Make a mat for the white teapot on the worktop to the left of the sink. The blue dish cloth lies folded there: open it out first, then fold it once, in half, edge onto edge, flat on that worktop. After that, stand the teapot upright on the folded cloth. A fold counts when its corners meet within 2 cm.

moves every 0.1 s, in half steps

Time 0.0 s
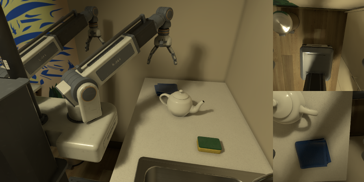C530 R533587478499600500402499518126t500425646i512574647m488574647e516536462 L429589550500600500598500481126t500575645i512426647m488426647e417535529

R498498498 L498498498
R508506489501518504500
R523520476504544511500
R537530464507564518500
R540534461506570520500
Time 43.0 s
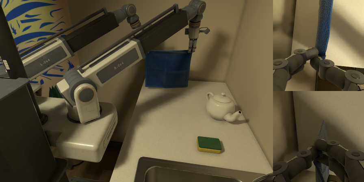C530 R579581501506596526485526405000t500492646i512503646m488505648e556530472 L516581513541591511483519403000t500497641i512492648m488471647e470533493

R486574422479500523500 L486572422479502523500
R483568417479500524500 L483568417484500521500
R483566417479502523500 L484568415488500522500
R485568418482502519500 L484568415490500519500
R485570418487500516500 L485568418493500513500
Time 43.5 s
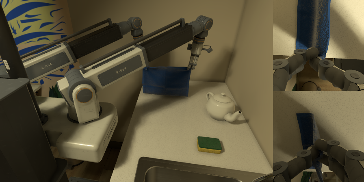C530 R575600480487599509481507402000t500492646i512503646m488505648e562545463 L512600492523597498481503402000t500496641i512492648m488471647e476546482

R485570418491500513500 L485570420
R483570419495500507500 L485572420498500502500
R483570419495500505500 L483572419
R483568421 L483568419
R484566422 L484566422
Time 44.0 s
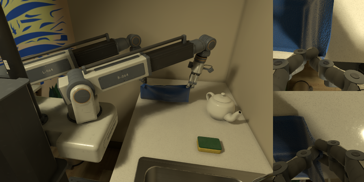C530 R571619460480598505481501402000t500493646i512503646m488505648e561562447 L508619472521598496481500402000t500496641i512492648m488471647e472562464

R484566422 L484564424
R486562424 L486562426496500499500
R485560428 L485560428493500497500
R485556430 L485558432487500495500
R484554434 L484556436481500492500
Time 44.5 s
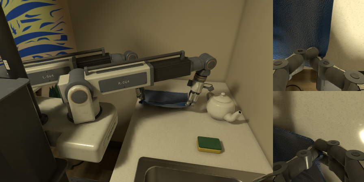C530 R567636441480598505481501402000t500493646i512503646m488505648e556576431 L504635453522597492481496402000t500496641i512492648m488471647e466576451

R488552437 L487554439477500492500
R489548441 L488548445475500491500
R491530462 L491530464483500495500
hold
hold
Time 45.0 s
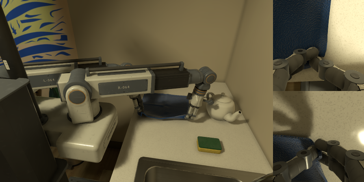C530 R565645429480598505481501402000t500493646i512503646m488505648e553584421 L502645442527594477481482404000t500496641i512492648m488471647e461586448

R500496500498500502500
hold
hold
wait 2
R498498502
hold
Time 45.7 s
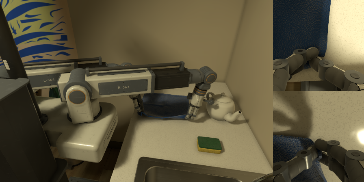C530 R565645430479598504481500402000t500493646i512503646m488505648e554584422 L502645442527594477481482404000t500496641i512492648m488471647e461586448

hold
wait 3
R498496500t500522487i500486492m500482490 Lt500524505i500488498m500510500
R498494500t500505495i500501497m500498496 L498496500t500542504i500479497m500502500
R498492500t500486499i500518500m500516499 L498494500t500545503i500473497
R500488500t500479500i500520500m500518499 L498490500500504500500t500520501i500484500m500496500
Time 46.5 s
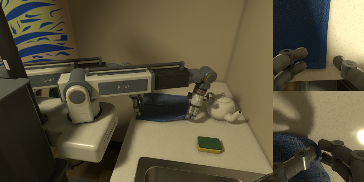C530 R565645430479598504481500402008t500487644i512511646m488512646e554584422 L502645442527594477481482404045t500535645i512472645m488474647e461586448

R500468502t500477501i500524501m500523500 L500470502500520500500t500500501i500495501
R499446504t500488500i500514500m500513500 L499448506500540498500t500493501i500502502m500499500
R498434510500500498500t500496500i500507500 L500434510505558497500t500494500
R501436515i500501500 L499436516509570496500
R508448524499500496500t500501500 L499448526516582491500
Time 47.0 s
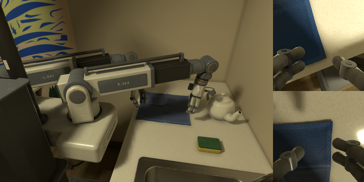C530 R566632432480598504481500402041t500470645i512528646m488528646e554574423 L502632444517594471440487421040t500529646i512472647m488472647e466576453

R512460531497500493500 L498464534523592486500
R513468537498500491500 L496472540526596483500
R513472539498500491500 L496474540526598483500
R513472539500500492500 L496474540525598484500
R513472539500500492500 L494476540523600486500
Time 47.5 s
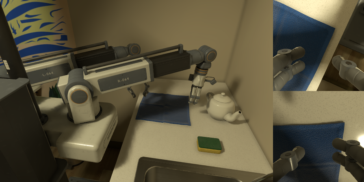C530 R570625441487599502481499402040t500471645i512528646m488528646e554567432 L502625455511598481401509493040t500529645i512472647m488472647e471568458

R513472539500500492500 L494474540523600488500
R511474539498500491500 L494474542522600492500
R511472539498500491500 L494472540520600494500
R509472538500500492500 L494472540519600496500
R509472540500500492500 L492470541517600497500
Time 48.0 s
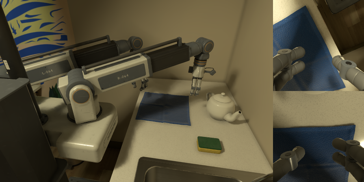C530 R574618451494600500481499402040t500471645i512528646m488528646e555561441 L501619466505599491433510573040t500529645i512472647m488472647e474562462

R507472540500500492500 L492470541516602501500
R507472540500500492500 L492470539516602503500
R507474536502500492500 L493472535514596503500
R504482523 L494480523508562502500
L496490509504526501500
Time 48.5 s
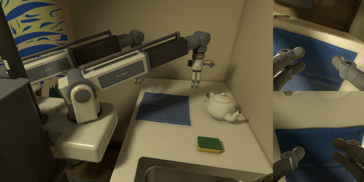C530 R576613460500600500481500402040t500471645i512528646m488528646e554556449 L500613474500600500498500600040t500529645i512472647m488472647e476556465

hold
hold
hold
hold
R491538502 L510538500500508500500
R484578507 L522578502500516500500
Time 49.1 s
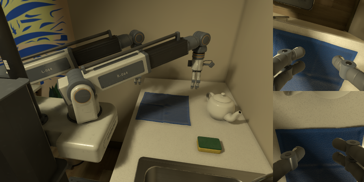C530 R576616460500600500481500402040t500471645i512528646m488528646e554558449 L500615474500600500500500600040t500529645i512472647m488472647e477558465

R480600508500502500500 L528600503500522500500
R478596508 L528596503500522498500
R478596508500502500500 L526596501500522498500
R480594508500502500500 L524592501500520500500
R487582506 L516582501500512500500
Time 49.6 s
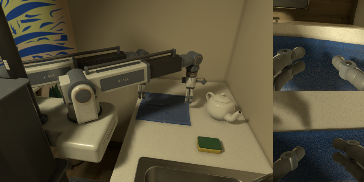C530 R571641462499600500479500402040t500471645i512528646m488528646e549580451 L508641475500600500519500598040t500529645i512472647m488472647e484579466

R493564503 L506566499500506500500
R496544499 L500546498
R498530500 L498530500
R498514498 L498514500
hold
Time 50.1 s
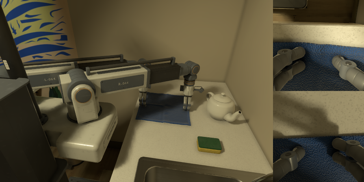C530 R570652462500600500479500402040t500471645i512528646m488528646e549589451 L509653475500600500522500598040t500529645i512472647m488472647e485589466

Ri500500501m500500501
Rm500500501 Li500499500
R498504500t500503499i500498500m500499500 Lt500496500i500504500m500504500
Rt500511497i500492498m500492498 Lt500495500i500505500m500505500
Rt500520494i500486496m500486496 Lt500495500
Rt500523492i500483495m500483495 Lt500495500i500504500m500504500
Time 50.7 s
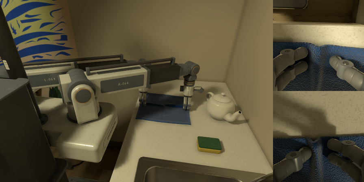C530 R570653462500600500479500402016t500485641i512518643m488518643e549589451 L509653475500600500522500598031t500524645i512477646m488477646e485589466

Rt500518493i500485496m500485496 Lt500495500i500504500m500504500
Rt500511496i500489498m500488498 Lt500495500i500504500m500504500
Rt500508498i500491498m500491498 Lt500495500i500504500m500504500
Rt500509498i500490498m500491498 Lt500495500i500504500m500504500
Rt500510496i500490497m500490497 Lt500495500i500504500m500504500
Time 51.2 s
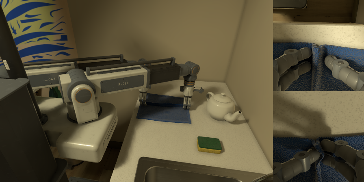C530 R570653462500600500479500402000t500494640i512511643m488511643e549589451 L509653475500600500522500598018t500517645i512482646m488482646e485589466

Rt500511496i500489497m500489497 Lt500495500i500504501m500504501
Rt500512495i500488496m500488496 Lt500495500m500504501
Lt500495500i500504500m500504500
Rt500513494i500487495m500487495 Lt500495500i500505500m500505500
Lt500495500i500505500m500505500
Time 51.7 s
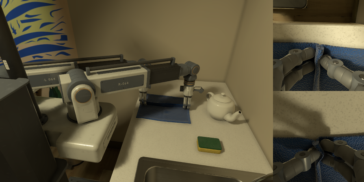C530 R570653462500600500479500402000t500494641i512510644m488510644e549589451 L509653475500600500522500598005t500510645i512488646m488488647e485589466

Ri500486495 Lt500495500i500504500m500505500
Rt500514493m500486494 Lt500495500i500505500m500505500
Lt500496500i500505500m500506500
Ri500486494 Lt500499499i500506499m500506499
Li500507499m500502499
Lt500492497i500505498m500506498
Lt500483492i500511495m500512495
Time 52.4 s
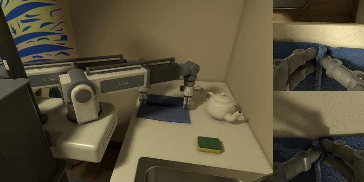C530 R570653462500600500479500402000t500494641i512510645m488510644e548589451 L509652475500600500522500598001t500509646i512491647m488491647e485589466

Lt500475486i500517491m500519491
Lt500473484i500520490m500521489
Lt500474485m500520490
Li500519491
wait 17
R498466500 L498468502
R498432500 L497434504
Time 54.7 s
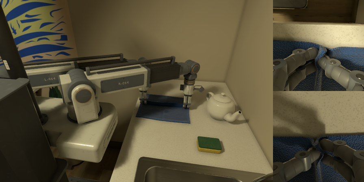C530 R571649462500600500479500402000t500494642i512510645m488510645e548588451 L509649475500600500522500598000t500508646i512492647m488492647e485588466

R500410502t500515492 L497410506
R499410504m500486494 L498410510
R502412513 L501412516
R502414521 L502414521
R503416527 L503416527500500498500
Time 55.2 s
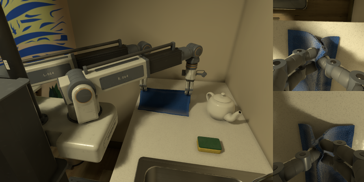C530 R571627466500600500479500402000t500494642i512510645m488510645e549570453 L510627479500600500522500598000t500508646i512492647m488492647e486569469

R504422531i500485494 L504422533501500496500
R506434542 L504436542503500494500
R508448552 L507450550506500491500
R511460557m500485494 L508460554509500487500
R510468555 L508470556509500487500
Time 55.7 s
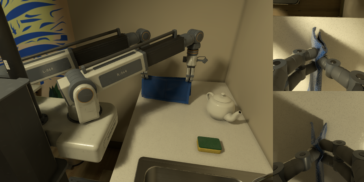C530 R574613478500600500479500402000t500493642i512509645m488509645e553557463 L512614491507600504522495597000t500508646i512492646m488492647e485556477

R507480546t500516492 L505480546509500487500
R505490536i500485493m500485493 L503490535506500489500
R503496519 L501496518503500493500
Rt500517491
hold
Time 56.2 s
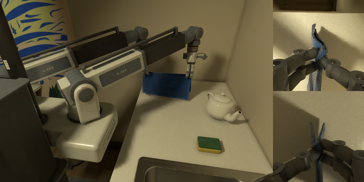C530 R575612484499600500479500402000t500493642i512509645m488509645e555555470 L514612498513599507521490597000t500508646i512492646m488492647e483555481

hold
Ri500484493
hold
hold
Rm500484493
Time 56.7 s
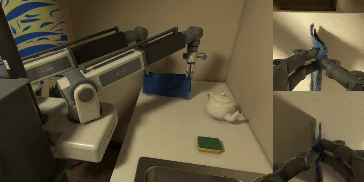C530 R575612484500600500479500402000t500493642i512509646m488509645e555555470 L514612497513599507521490597000t500508646i512492646m488492647e483555481

hold
hold
hold
hold
R499512485 L499512485499500504500
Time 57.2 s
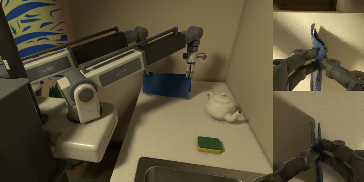C530 R575612484500600500479500402000t500493643i512509646m488509646e555555470 L514612497513599507521490597000t500508646i512492646m488492647e483555481

R499528473 L499526473497500507500
R497538461 L499536465494500509500
R492538456 L495538464494500509500
R489538453 L491540464495500507500
R487538453 L489540461497500507500
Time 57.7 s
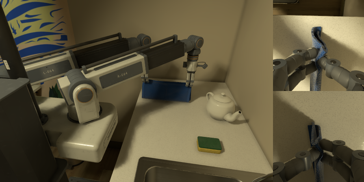C530 R574623474499600500479500402000t500493643i512509646m488509646e553563462 L513622489506600503522496598000t500508646i512492647m488492647e486562477

R489540453 L490542457497500507500
R489542453 L490544455497500506500
R490544455 L488542455497500506500
R490540457 L488540457497500506500
R493524472 L493524472
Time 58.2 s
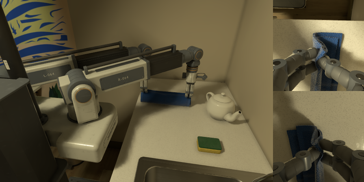C530 R572634463499600500479500402000t500493643i512509646m488509646e550573452 L510634478500600501522499598000t500508646i512492647m488492647e486572469

R496506489 L496508489
hold
hold
hold
R500494502 L498494502
R501478516 L501478516500500498500
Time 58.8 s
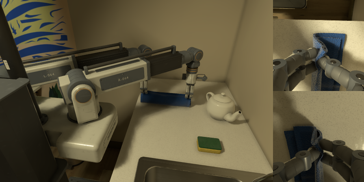C530 R572634463500600500479500402000t500493643i512509646m488509646e550574451 L510634478500600500522500598000t500508646i512492647m488492647e486573468

R504458533 L504458533501500496500
R506448542 L506446544503500494500
R506448544 L506446544503500494500
R502456541 L501454537503500494500
R497464538 L496460534
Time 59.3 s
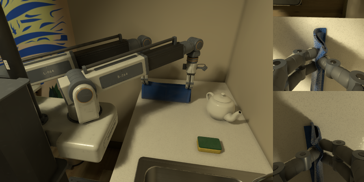C530 R573623473500600500479500402000t500493643i512509646m488509646e552565460 L512622488505600502522497598000t500508646i512492647m488492647e487564475

R497480536 L493472527
R500494533 L494486523
R500508522 L497502514
R498518508 L497514504
R497524493 L496524491
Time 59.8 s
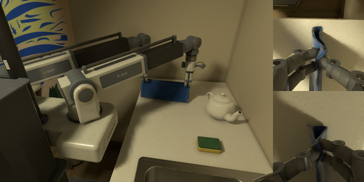C530 R573624479500600500479500402000t500493643i512509646m488509646e553564466 L512622492505600502522497598000t500508646i512492647m488492647e486562479

R495528483 L493532482500500502500
R493530474 L493536472499500504500
R492530468 L493538464497498506500
R491530464 L489538459
R490528466 L489536461497500504500
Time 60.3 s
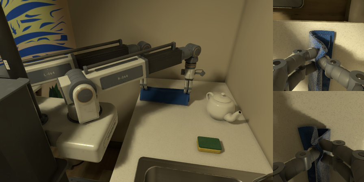C530 R572633472499600500479500402000t500493643i512509646m488509646e551572460 L510632484501600501521499598000t500508646i512492647m488492647e486570474

R494516478 L492522476
L496508489
hold
hold
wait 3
R495510485 L495512485
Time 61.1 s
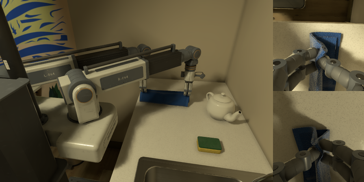C530 R572634470500600500479500402000t500493643i512509646m488509646e550574458 L510634482501600500521500598000t500508646i512492647m488492647e486573472

R492524470 L492526468
R491534462 L490532457
R491532462 L489530459
R491532464 L489532461
R490530466 L491532462
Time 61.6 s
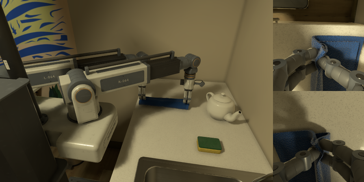C530 R570643461500600500479500402000t500493643i512509646m488509646e548580451 L507643472500600500522500598000t500508646i512492647m488492647e483580464

R492526470 L492528466
R493520474 L491522472
R495510485 L493510482
L497502493
hold
hold
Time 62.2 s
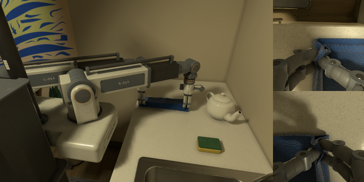C530 R569647457500600500479500402000t500493643i512509646m488509646e546584446 L507647467500600500522500598000t500508646i512492647m488492647e482584459

hold
Rt500513493i500488494m500488494 Lt500479488i500514492m500516492
Rt500498499i500501498m500501498 Lt500497496i500500497m500501497
R498496500t500483503i500515501m500514501 L498496500t500516500i500485500m500485500
Rt500478503i500518501m500518501 Lt500522500i500481500m500481500
Rt500479503i500518502m500517502 Lt500522501i500481501m500480501
Rt500490501i500509501m500509501 Lt500511500i500490500m500490500
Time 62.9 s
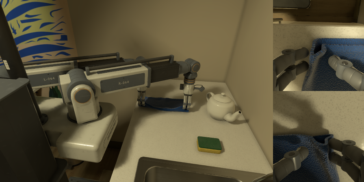C530 R569647457500600500479500402034t500474645i512525647m488525647e546584446 L507647467500600500521500598034t500527645i512475646m488475647e482584459

Rt500497500i500503500m500503500 Lt500503500i500497500m500497500
hold
R498496500 Lt500499500
R498494500 L498496500
R500484498 L496484499
R501468496 L494464497
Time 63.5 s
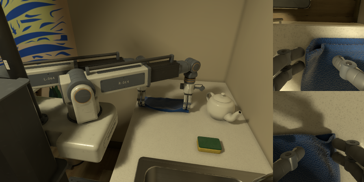C530 R569645457500600500479500402040t500471645i512528647m488528647e546584446 L506645467500600500521500598040t500529645i512472646m488472647e482583459

R503450494 L492446498
R505436497 L489434504
R511428506 L488428520
R517420519 L489422537
R523416529 L489420549
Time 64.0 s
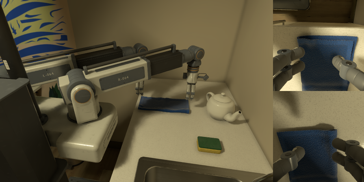C530 R572628459500600500479500402040t500471645i512528647m488528647e549571447 L504628472501600500521500598040t500529645i512472646m488472647e480570462

R526414534 L489420555
R519434526 L492440543
R508466514 L494468521
hold
hold
hold
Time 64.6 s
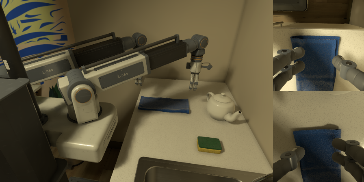C530 R576618463500600500479500402040t500471645i512528647m488528647e554560452 L503618479501600500522500598040t500529645i512472646m488472647e480560469

hold
R516472479510474500500t500495500i500505500m500505500 L484494509500492500500
R536448460520446500500t500487500i500514500m500514500 L471488523500484500500
R547442448527432499500t500479500i500521500m500521500 L462482529500478500500
R547454448527432497500t500476500i500526500m500526500 L462482529500478500500
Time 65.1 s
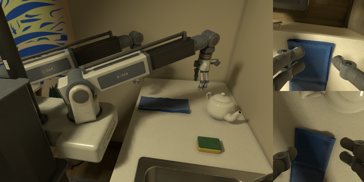C530 R583610456498599514514514402072t500455646i512544647m488544647e560555442 L498616484500600500510500599040t500529645i512472646m488472647e476559472

R547470446528432493500t500473500i500523500m500523500 L462484529500478500500
R545484444527432487500t500476500i500525499m500525499 L460484529500478500500
R544496441528434481500 L460484527500478500500
R544498439529436477500t500494500 L460484527500478500500
R543500437528436473500t500495499i500504500m500504500 L461484525500478500500
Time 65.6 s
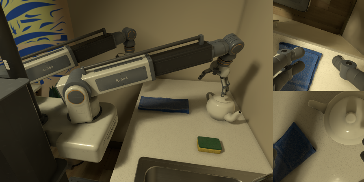C530 R595607442497593536568529432126t500427646i512573646m488572646e571554418 L489613491501600500491500600040t500529645i512472646m488472647e467556478

R543500435527438466500t500497499 L461482525500478500500
R542504431526442462500 L459482525500478500500
R540508428524444460500 L459482525500478502500
R539510426523444455500 L457484524500478502500
R536512430520448457500 L461486521500478500500
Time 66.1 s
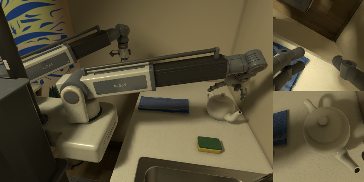C530 R606609425505583556598508480126t500425645i512574647m488574647e578560394 L479609498500600500472500596040t500529645i512472646m488472647e459553484

R523508454514468472500 L473490513
L489494504500494500500
R498498500501498496500
hold
L498498500
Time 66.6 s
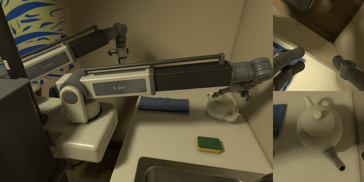C530 R608610421507580560599500490126t500425645i512574647m488574647e579564386 L477608499500600500467500594040t500529645i512472646m488472647e456552485

hold
hold
hold
R496496501 L498498502
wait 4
Rt500496498i500505498m500505498
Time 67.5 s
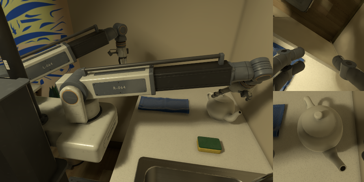C530 R608610421507580560599500489126t500425645i512574647m488574647e579564386 L477608499500600500467500594040t500529645i512472646m488472647e456552485

Rt500486492i500514492m500514492
Rt500478485i500523486m500523486
Rt500478483i500523484m500523484
Rm500516488
hold
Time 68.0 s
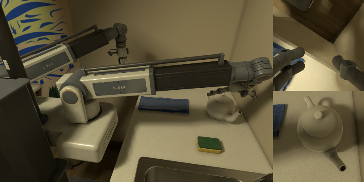C530 R608610421507580560599500489126t500399627i512600630m488600630e579564386 L477608499500600500467500594040t500529645i512472646m488472647e456552485

hold
hold
R500524520t500504504i500495503m500495503
R504552542t500512510i500487508m500488508
R504566552t500512510
R505564550t500505503i500496502m500496502
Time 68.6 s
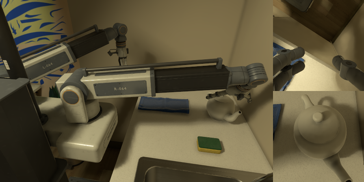C530 R609619428506580560599500490126t500407634i512591636m488591636e580571392 L477608499500600500467500594040t500529645i512472646m488472647e456552485

R504558545500500500500t500502502i500499500
R502552541t500502501i500498501m500496502
R501548537t500510506i500492505m500489506
R501546537t500501501i500500501m500499501
R501544537t500506503i500496502m500496502
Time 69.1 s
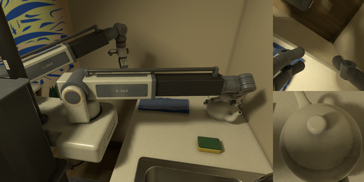C530 R610633438506580560599500490126t500414638i512586639m488584640e581583401 L477608499500600500467500594040t500529645i512472646m488472647e456552485

R502540533t500497498i500502499m500504498
R500526520
R498508508
hold
Rt500499500
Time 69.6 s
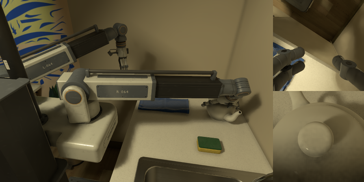C530 R610639443506580560599500490126t500411636i512588638m488588638e582589405 L477608499500600500467500594040t500529645i512472646m488472647e456552485

hold
hold
hold
R498496498
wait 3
Rt500505504i500495504m500495504
hold
Rt500506504i500494504m500494504
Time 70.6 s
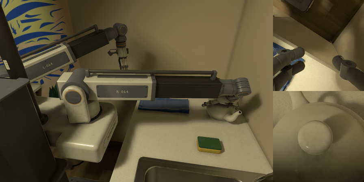C530 R611639443506580560599500489126t500415640i512584641m488584641e582588404 L477608499500600500467500594040t500529645i512472646m488472647e456552485

Rt500507504i500493504m500493504
Ri500493504m500493504
Rt500504502i500494503m500494503
Ri500496502m500497502
Rt500512504i500489504m500490504
Rt500521507i500481506m500481506
